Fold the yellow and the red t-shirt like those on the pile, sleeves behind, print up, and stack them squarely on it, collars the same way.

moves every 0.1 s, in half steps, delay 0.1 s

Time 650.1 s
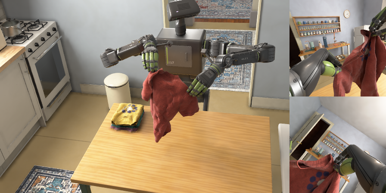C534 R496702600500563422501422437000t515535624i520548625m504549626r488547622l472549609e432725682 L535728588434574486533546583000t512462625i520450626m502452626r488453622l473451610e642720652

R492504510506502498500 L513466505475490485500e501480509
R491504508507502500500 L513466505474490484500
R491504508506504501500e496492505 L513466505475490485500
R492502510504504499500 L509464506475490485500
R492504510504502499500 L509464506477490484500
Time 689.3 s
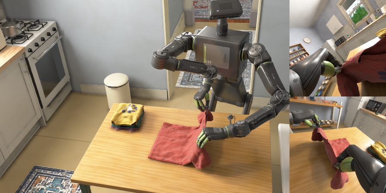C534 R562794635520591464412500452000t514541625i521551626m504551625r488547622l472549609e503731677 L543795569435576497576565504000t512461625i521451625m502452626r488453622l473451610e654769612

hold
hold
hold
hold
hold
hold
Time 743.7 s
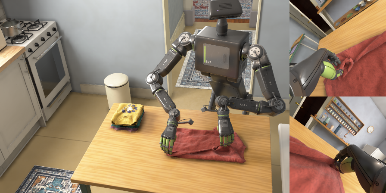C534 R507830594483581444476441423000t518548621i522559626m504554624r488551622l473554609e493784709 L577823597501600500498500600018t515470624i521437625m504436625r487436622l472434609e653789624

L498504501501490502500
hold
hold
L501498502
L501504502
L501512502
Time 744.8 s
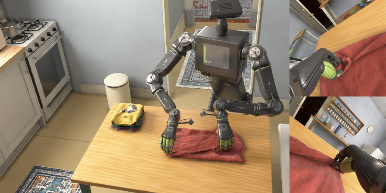C534 R507830594483581444476441423000t518548621i522559626m504554624r488551622l473554609e493784709 L577829597500600500492500600018t515470624i521437625m504436625r487436622l472434609e652792626

hold
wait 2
Lt500495500i500504500m500505500r500506500l500504500
hold
Lt500495500m500505500r500506500l500505500
Lt500495500i500504500m500505500r500506499l500504500
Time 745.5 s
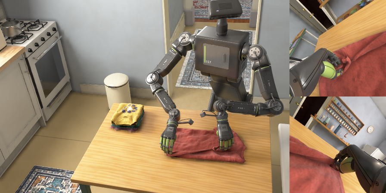C534 R507830594483581444476441423000t518548621i522559626m504554624r488551622l473554609e493784709 L577830597500600500492500600012t515467625i521440625m504440625r487440622l472437609e652792626

Lt500495500i500504500m500505500r500506500l500504500
Lt500495500i500504500m500505500r500506500l500505500
Lt500495500i500504500m500505500r500505500l500505500
Lt500494500i500504500m500505500r500506500l500505500
Lt500494500i500505500m500506500l501505500
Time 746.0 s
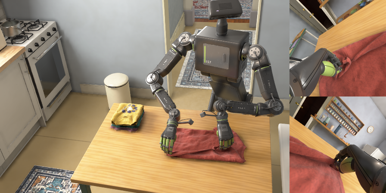C534 R507830594483581444476441423000t518548621i522559626m504554624r488551622l473554609e493784709 L577830597500600500492500600000t515460625i521445625m504447626r487448622l472444609e652792626

Lt500493499i500506499m500506499l501505500
Lt500496499i500507499l500505500
Lt500493498i500504499m500503498l500503500
Lt501481494i499508497m501506497
Lt502470488i498513494m501509495
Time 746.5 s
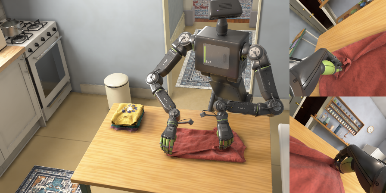C534 R507830594483581444476441423000t518548621i522559626m504554624r488551622l473554609e493784709 L577830597500600500492500600000t515460626i522448626m503450627r487453622l472451609e652792626

Lt504463484i498517492m501511494
hold
Li499519492
hold
hold
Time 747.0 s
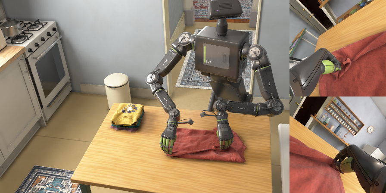C534 R507830594483581444476441423000t518548621i522559626m504554624r488551622l473554609e493784709 L577830597500600500492500600000t513457625i517445626m501450626r487453622l472451609e652792626

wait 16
L498488494
R500496500502500499500 L497478485500502500500
R499494498 L495468475500504500500
R499492496502500499500 L494462466498506501500
R499492496503500501500 L490460461498510501500
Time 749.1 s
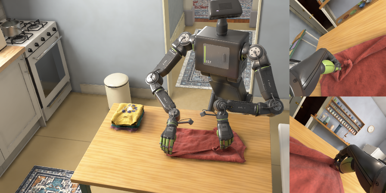C534 R507830594483581444476442422000t518547621i522559626m504554624r488551622l473554609e493784709 L576826593500600500493500600000t513457625i517445626m501450627r487453622l472451609e651790625

R499492498504500499500 L491462458500514500500
R499492498 L491464458500514500500
R499492498503500498500 L491468455500514500500
R499494498504500499500 L489478452501516502500e496474481
R498494497504500499500 L489488449503516501500e495474482
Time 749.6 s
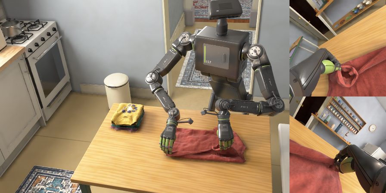C534 R507829593484583447475445420000t518547621i522559626m504554624r488551622l473554609e492781707 L574816581500600500505500600000t513457625i517445626m501450627r487453622l472451609e650784619

R498496494504500499500 L490494446507518500500
R498496494506500498500 L489496445511520498500
R498496497506500498500 L488496447512520499500
R498498497503500498500 L489498449512518499500
R499498496503500498500 L491508451512518499500
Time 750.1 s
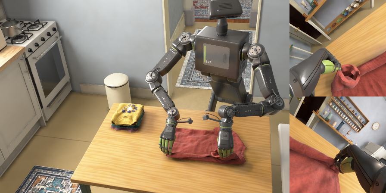C534 R506828591485586452475449417000t518547621i522559626m504554624r488551622l473554609e492779704 L571815566502600509523491597000t513456625i517445626m501449627r487453622l472451609e647778615

R499496496504500499500 L490518454513518498500
R499498498504500499500 L492522464512514499500
L495518475507510500500
R499498503502500499500 L498508489
hold
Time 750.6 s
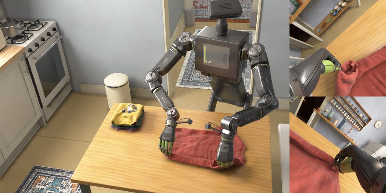C534 R506829590486588455474453416000t518547621i522559626m504554624r488551622l473554609e492777702 L568820555506598520536479591000t513456625i517445626m501449627r487453622l472451609e638774612

L501498504498500501500
hold
hold
hold
hold
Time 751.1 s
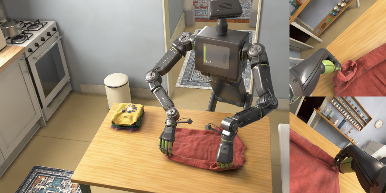C534 R506829590486588455474453415000t518547621i522559626m504554624r488551622l473554609e492777702 L568821554506598520537480591000t513456625i517445626m501449627r487453622l472451609e638774612

hold
hold
L502490511496498501500
R501496504498500501500 L505482521491496501500
L509474530487492502500
R502496506496500501500 L510472539485490503500
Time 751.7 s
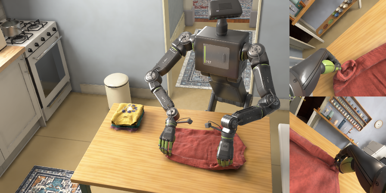C534 R506828590486588455474453416000t518547621i522559626m504554624r488551622l473554609e492777702 L569818557505599515535484592000t513456625i517445626m501449627r487453622l472451609e641775613

R502496506 L509476542483490504500
R502498506496500501500 L508480540483490504500
R502496506 L510490539483488504500
R503498508497500502500 L509498538483488504500e524512510
R502498506495500503500 L509504538485488506500
